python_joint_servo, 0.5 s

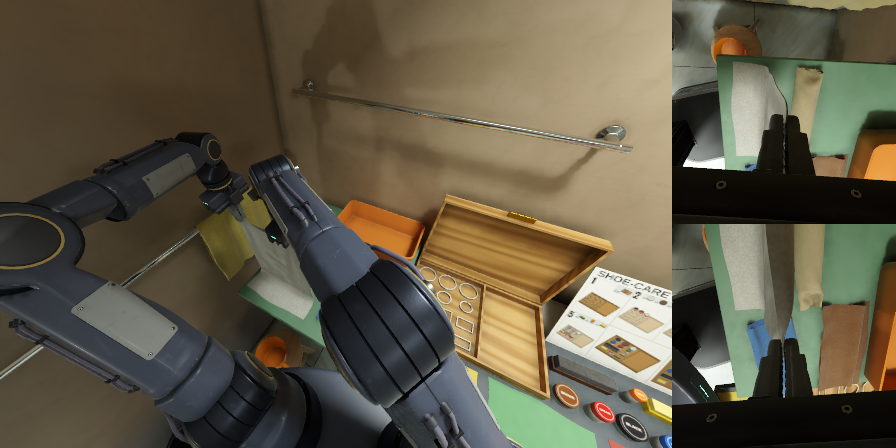R joints -75 59 -38 59 12 81 -33, 386 215 285, 13 -3 -99, 97 -20 13, 3. L joints 66 19 61 85 -34 78 -109, 442 419 285, 12 -3 -99, 96 -26 12, 2. Torso joints 580. Base. Head 15 45. Camera 51 24 736, 68 18 -71, 26 -97 0
right.servo_j([-1.310, 1.027, -0.656, 1.028, 0.208, 1.422, -0.574])
right.gripper.move(0.003)
left.servo_j([1.150, 0.325, 1.058, 1.477, -0.591, 1.358, -1.911])
left.gripper.move(0.002)
torso.move(0.580)
base.move(0.000, 0.000, 0.000)
head.move(0.260, 0.787)

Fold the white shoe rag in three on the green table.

right.servo_j([-1.216, 1.084, -0.662, 1.009, 0.263, 1.388, -0.630])
left.servo_j([0.977, 0.474, 0.984, 1.424, -0.726, 1.373, -1.797])
left.gripper.move(0.003)
head.move(0.263, 0.786)
